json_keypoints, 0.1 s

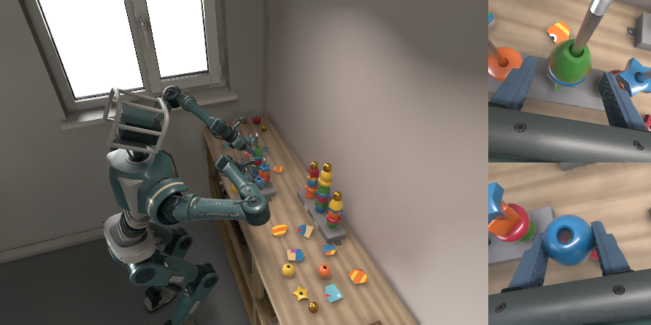R 448 -210 148, 66 -20 -72, -29 -96 0, 46. L 531 -37 200, 67 -21 -72, -30 -95 0, 68. Base. Camera -222 -1103 1166, 43 65 -63, 82 -57 -3
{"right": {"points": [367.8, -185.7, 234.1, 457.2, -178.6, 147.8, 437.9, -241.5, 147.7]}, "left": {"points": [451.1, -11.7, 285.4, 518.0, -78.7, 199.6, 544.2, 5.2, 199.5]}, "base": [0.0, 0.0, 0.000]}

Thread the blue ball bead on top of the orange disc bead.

{"right": {"points": [361.6, -153.9, 252.1, 449.5, -151.1, 165.8, 433.0, -205.0, 165.7]}, "left": {"points": [438.0, 19.1, 293.4, 506.9, -47.8, 207.6, 531.0, 43.0, 207.5]}}
